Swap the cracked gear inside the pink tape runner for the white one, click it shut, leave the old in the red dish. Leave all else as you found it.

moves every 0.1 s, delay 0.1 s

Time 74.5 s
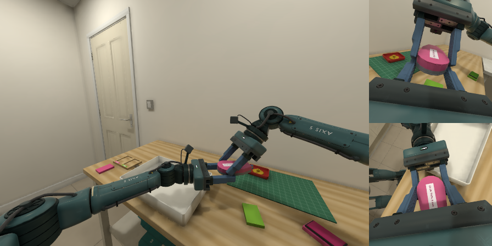C512 R534556348437578499495497600059e612533292 L540561350600500505505503400059e423561302

L500504501
R500499500500500500500
R500501500500500494500
R502502501500502484500 L500501500
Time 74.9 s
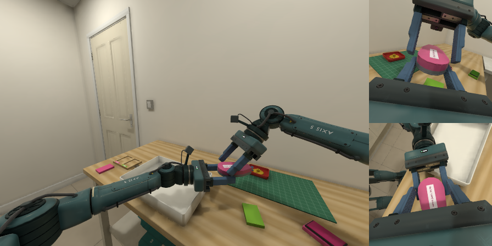C512 R534555348437578499495497600070e612533292 L540563350600501505505503400059e424561302

R502503501500502476500
R503503500500502472500
R503503500501501471500e471472513
R503502500501501472500
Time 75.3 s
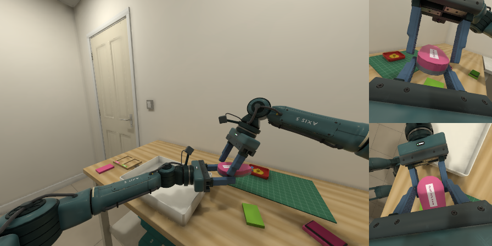C512 R535556349462592500497499600070e605526296 L540563350600501505505503400059e424561302

R503502500501500472500
R502502500501500472500
R501502500501500478500
R500501500501500489500
